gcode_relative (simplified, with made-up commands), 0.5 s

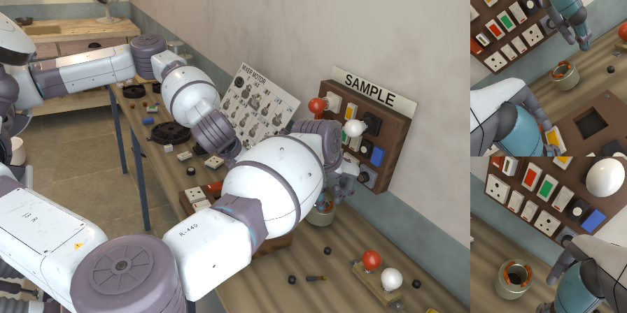R 847 -419 130, 0 1 -100, 100 5 0, 20, tips 22 30 154, 23 86 154, 9 54 93. L 717 -264 74, 1 0 -100, -100 0 -1, 15, tips 22 -33 153, 23 -82 155, 9 -54 88. Camera 314 -902 686, 39 74 -54, 90 -44 4

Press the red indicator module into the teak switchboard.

T1 G91 G1 X-1.4 Y2.0 Z0.1 A0.0 B0.0 C0.0 S19.4
T2 G91 G1 X-0.2 Y1.4 Z4.1 A0.0 B0.0 C0.0 S24.6
T2 M100 (thumb) -0.6 2.2 -0.3
T2 M100 (index) -0.5 -1.7 -0.4
T2 M100 (middle) 0.0 0.1 2.8
